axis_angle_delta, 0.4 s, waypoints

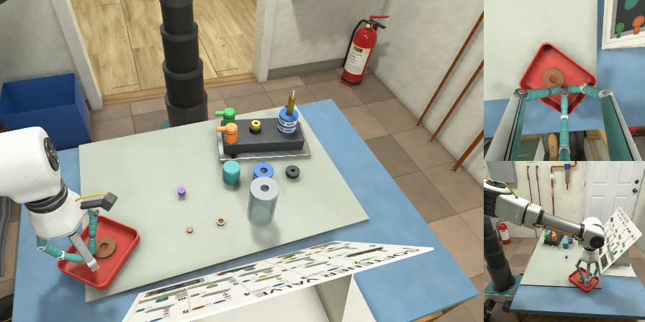R 690 -320 836, 0 0 -100, 83 -56 0, 14, tips 0 -13 199, 12 7 199, -11 7 199. Base. Camera 1054 -147 1484, -61 23 -76, 30 95 5

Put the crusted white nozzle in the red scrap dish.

position: -0.1 -0.1 -0.5; rotation: 0.97 -0.05 0.23 0.3; gripper: 0.0; thumb: 0.0 0.3 -0.1; index: -0.5 -0.4 -0.2; middle: 0.6 -0.4 -0.3
base: 0.0 0.0 0.0
